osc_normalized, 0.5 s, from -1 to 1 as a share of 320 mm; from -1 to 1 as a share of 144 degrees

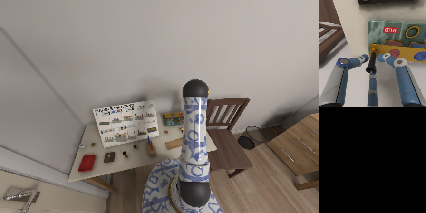R 586 -253 923, 23 -13 -96, 52 86 1, 24, tips 0 -20 146, 18 10 147, -17 10 147. Base. Camera 19 132 1599, 69 -16 -70, -23 -97 0

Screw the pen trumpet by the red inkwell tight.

[0.000, 0.000, 0.000, 0.000, 0.000, 0.000, 1.00, 0.000, 0.025, 0.002, -0.024, -0.013, 0.002, 0.024, -0.015, 0.001, 0.000, 0.000, 0.000]
